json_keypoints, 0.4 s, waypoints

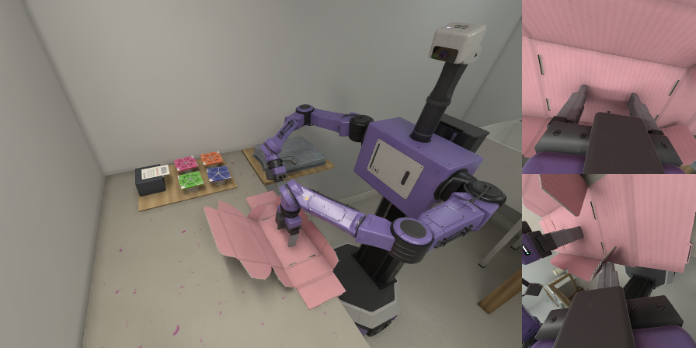R 469 -187 873, 1 64 -77, -1 -77 -64, 0. L 531 -25 835, 0 0 -100, 1 -100 0, 76. Base. Camera 864 459 1562, -33 -72 -61, -92 39 3
{"right": {"points": [467.9, -263.4, 965.7, 468.8, -179.4, 879.4, 468.6, -194.9, 866.7]}, "left": {"points": [530.4, -25.3, 954.8, 531.2, -73.5, 834.8, 530.2, 22.9, 834.8]}, "base": [0.0, 0.0, 0.000]}

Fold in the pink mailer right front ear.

{"right": {"points": [480.3, -196.6, 971.6, 480.5, -113.7, 884.3, 480.3, -129.3, 871.8]}, "left": {"points": [530.0, -24.7, 942.8, 530.2, -73.4, 823.0, 529.8, 23.1, 822.7]}, "base": [-0.9, 0.0, 0.000]}
